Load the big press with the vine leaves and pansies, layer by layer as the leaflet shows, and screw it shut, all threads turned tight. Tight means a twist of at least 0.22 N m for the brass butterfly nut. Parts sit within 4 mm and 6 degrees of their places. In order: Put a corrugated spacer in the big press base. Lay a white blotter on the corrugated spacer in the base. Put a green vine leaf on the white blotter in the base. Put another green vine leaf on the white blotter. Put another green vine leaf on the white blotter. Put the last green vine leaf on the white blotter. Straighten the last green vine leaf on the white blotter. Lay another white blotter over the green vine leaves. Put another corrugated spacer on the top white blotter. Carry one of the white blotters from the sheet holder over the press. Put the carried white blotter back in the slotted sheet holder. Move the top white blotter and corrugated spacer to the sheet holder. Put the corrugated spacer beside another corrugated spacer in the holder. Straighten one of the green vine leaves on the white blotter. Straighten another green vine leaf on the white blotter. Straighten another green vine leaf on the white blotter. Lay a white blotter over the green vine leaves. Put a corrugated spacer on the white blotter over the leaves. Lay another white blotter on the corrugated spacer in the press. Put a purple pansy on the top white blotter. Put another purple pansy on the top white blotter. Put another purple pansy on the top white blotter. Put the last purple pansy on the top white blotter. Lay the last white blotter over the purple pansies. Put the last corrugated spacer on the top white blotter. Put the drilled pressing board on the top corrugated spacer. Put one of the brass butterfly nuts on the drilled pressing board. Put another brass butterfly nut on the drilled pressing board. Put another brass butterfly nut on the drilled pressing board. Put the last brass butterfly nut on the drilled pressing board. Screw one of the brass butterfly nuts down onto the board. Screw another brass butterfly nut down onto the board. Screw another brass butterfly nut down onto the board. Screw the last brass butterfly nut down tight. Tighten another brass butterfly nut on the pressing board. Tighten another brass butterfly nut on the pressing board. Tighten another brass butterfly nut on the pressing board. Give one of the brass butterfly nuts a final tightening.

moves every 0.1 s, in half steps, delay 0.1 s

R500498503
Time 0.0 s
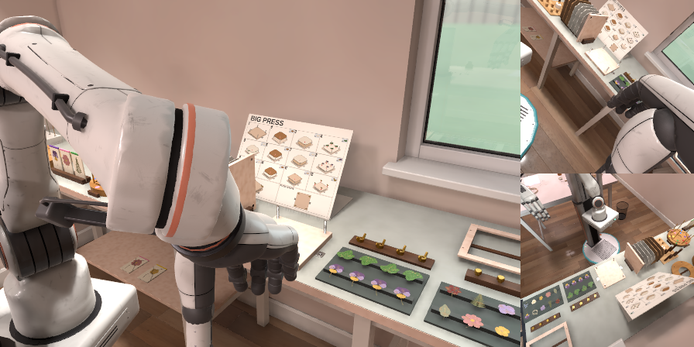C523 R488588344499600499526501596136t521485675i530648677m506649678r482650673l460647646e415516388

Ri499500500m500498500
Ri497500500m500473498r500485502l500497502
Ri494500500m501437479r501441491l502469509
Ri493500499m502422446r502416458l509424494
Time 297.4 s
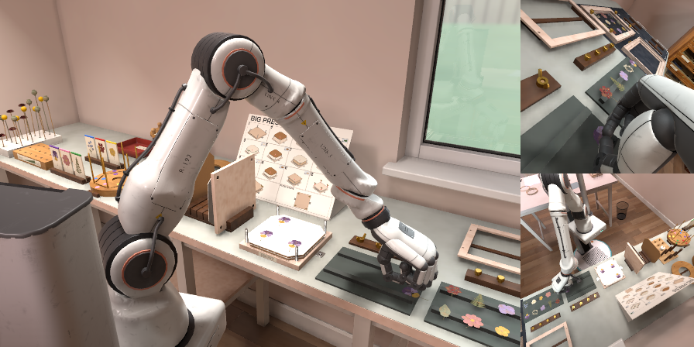C523 R585659450504600500593497462000t525551654i527572656m509562599r486558587l469557579e485524422

R499498499
R499494499t499498500i499504500r500500501l501500501
R499492499t499491501i498515501m500500503r500500503l500500502
R499490501t499484503i498519500l501498504
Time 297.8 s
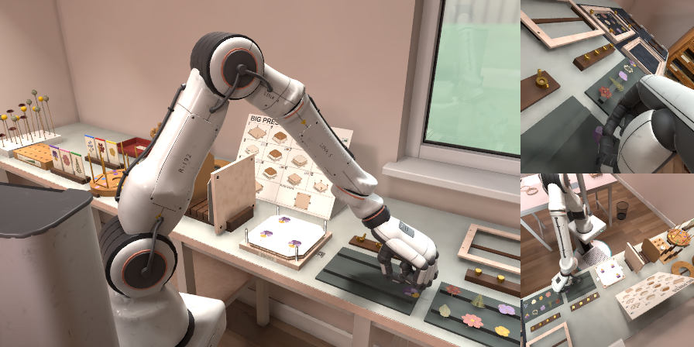C523 R585659450503600500593497462000t524550654i527574656m509562599r486558588l470557580e484523422

R499488501t499486501i497520500m499500503r500500503l501498504
Ri498514500m499500503r500500503l500500503
R499496499m500500503r500500503l500500502
Rt500499499m500500503
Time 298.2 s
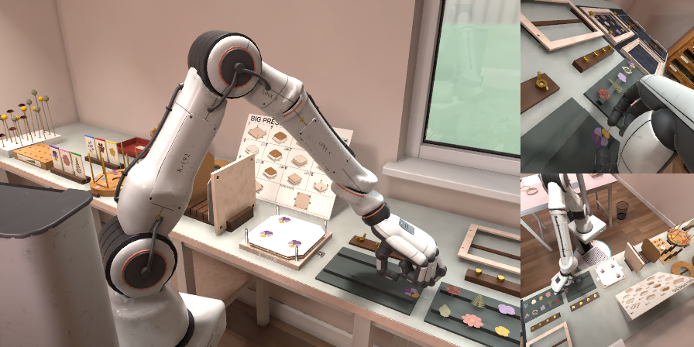C523 R585657450504600500593497462022t523535655i524596656m509562602r486558592l470555584e483523422

hold
Rt500501500i500499500
Rt500498500i500502500
hold
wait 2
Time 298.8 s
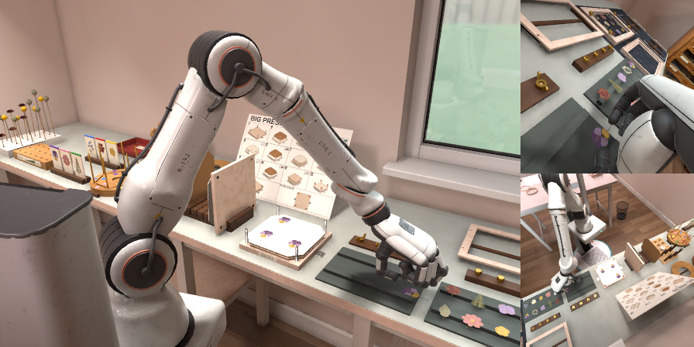C523 R585657450503600500593497462027t523533655i523601657m509562605r486558594l470555585e483523422

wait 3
R503504497500492497500t501506500i500496500
R506508495499484496500t501512500i501490500
R506512492499482496500t501512500i501488500
R506510492499482496500t500501500i500499499
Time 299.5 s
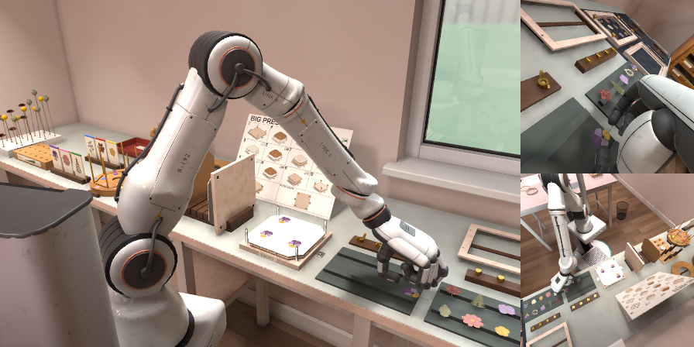C523 R585658450505600499595495468020t524538655i524597657m509562605r486558594l470555585e484523421

Rt501504498i501496497m500500497r500500497l500501497
Rt500498500i500496500m500500501r500499500l500501500
Rt500501500i500496501m500500501
Rt500502501i500498501l501500502
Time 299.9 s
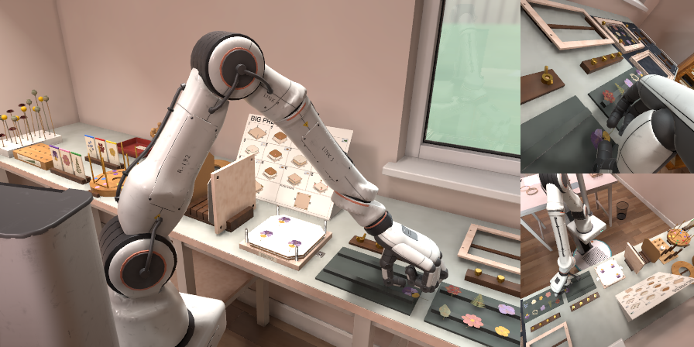C523 R587660449506600499597493476010t525544654i525590655m509561603r486557592l469556583e485523420

Rt501505499i501496498m500501499r500501499l501500499
R500502500t500502500i500499500m500501500r500500501l501500500
R499508499499502499500t500502499i501496499m500500499r500500499l500500499
R499514499500502497500t500498501i500501501m500500501r500500501l500499500
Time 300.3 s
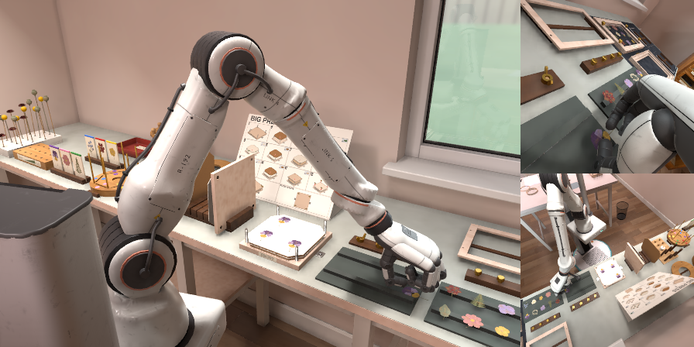C523 R587660449507600499597493476006t525547654i525587656m509562604r486557593l470556584e485523420

R497514500500502497500t500499501
R499510499l500500501
hold
hold
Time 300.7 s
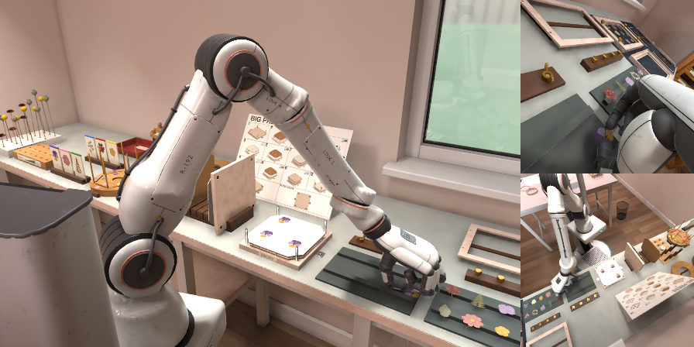C523 R587663449508600499596492475008t525546655i525588657m509562605r486557594l470555584e486524421

R497502500500502500500
R496500501499506499500
R497500503499512499500
R496500504499516499500
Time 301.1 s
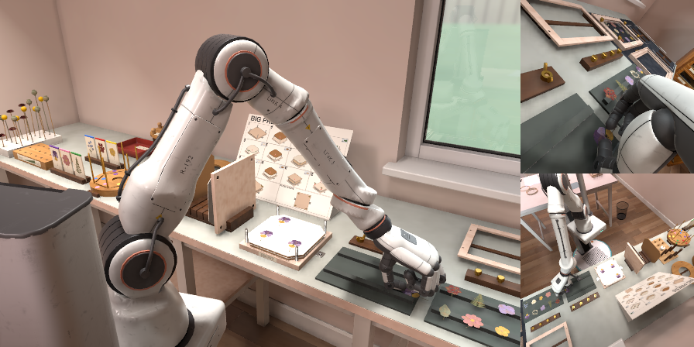C523 R587663449507600499596493472007t525546655i525588657m509562605r486557594l470556585e486524422

R496498507499522499500t499500500
R494498508500526500500
R494498508500530500500
R494498508500532500500
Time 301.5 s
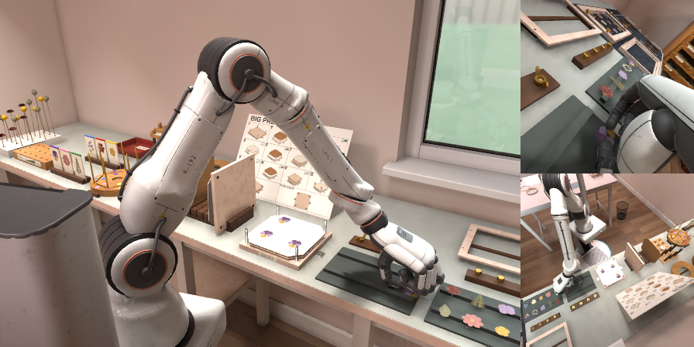C523 R586663450507600497590492458008t524546655i525588657m509562605r486557594l470556585e487526425

R494498511500534500500t501500500
R494500511500536500500
R494498511499534501500
R494498511499532501500
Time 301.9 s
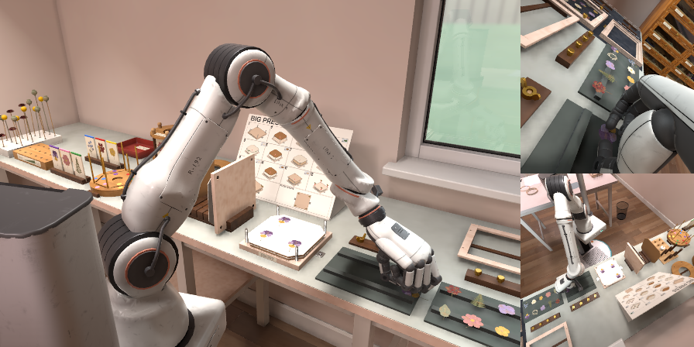C523 R585663452507600496576492436008t524546655i525588657m509562605r486557594l470556585e489529430

R494498511500530500500
R494500508500528500500
R497500506501524501500
R497498506501518501500
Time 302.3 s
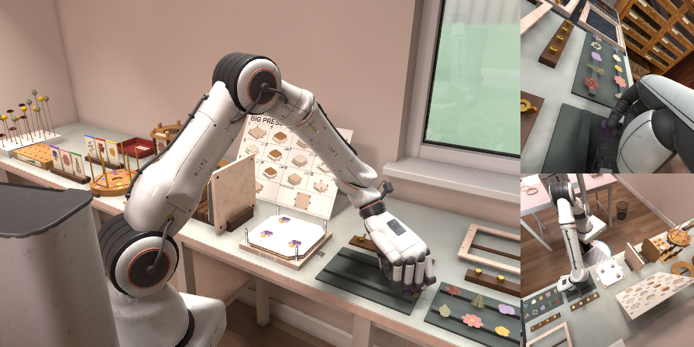C523 R584663454506600495559492420008t525546655i525588657m509562605r486557594l470556585e492534435

R497498503499512501500
R497498503499508501500
hold
R499498499
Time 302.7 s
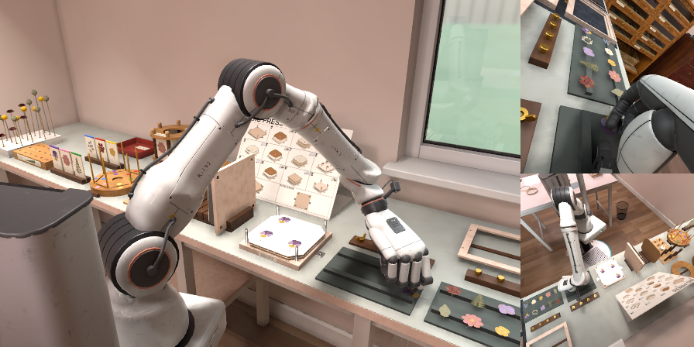C523 R583663455504600494551493414008t525546655i525588657m509562605r486557594l470556585e494536437

hold
hold
R500490497501494499500
R500484494501488499500
R502486487500476500500
